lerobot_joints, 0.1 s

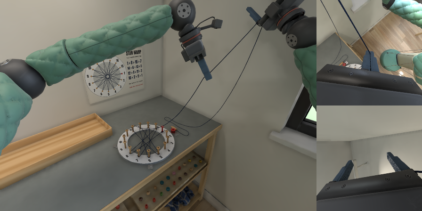R joints 50 51 -5 116 36 -26 -59, 762 -438 644, 77 27 57, 54 19 -82, 100. L joints 100 14 -72 97 113 -80 158, 635 -231 397, -16 -47 -87, -94 33 -1, 0. Torso joints 563. Base. Head -6 28. Camera 153 -14 550, 88 -9 -47, -10 -100 0
{"right_j1.pos": 50.4, "right_j2.pos": 50.5, "right_j3.pos": -5.0, "right_j4.pos": 115.9, "right_j5.pos": 36.2, "right_j6.pos": -26.4, "right_j7.pos": -59.3, "right_grip.pos": 91, "left_j1.pos": 100.0, "left_j2.pos": 14.2, "left_j3.pos": -72.1, "left_j4.pos": 97.2, "left_j5.pos": 113.4, "left_j6.pos": -80.4, "left_j7.pos": 157.7, "left_grip.pos": 0, "t1.pos": 562.7, "forward.pos": 0.0, "left.pos": 0.0, "turn_left.pos": 0.0, "pan.pos": -5.6, "tilt.pos": 27.5}

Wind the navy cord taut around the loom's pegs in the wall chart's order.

{"right_j1.pos": 50.6, "right_j2.pos": 50.4, "right_j3.pos": -5.2, "right_j4.pos": 115.8, "right_j5.pos": 36.1, "right_j6.pos": -26.4, "right_j7.pos": -59.4, "right_grip.pos": 91, "left_j1.pos": 97.0, "left_j2.pos": 16.7, "left_j3.pos": -74.6, "left_j4.pos": 100.0, "left_j5.pos": 110.7, "left_j6.pos": -77.7, "left_j7.pos": 157.1, "left_grip.pos": 0, "t1.pos": 562.4, "forward.pos": 0.0, "left.pos": 0.1, "turn_left.pos": 0.0, "pan.pos": -5.7, "tilt.pos": 27.5}
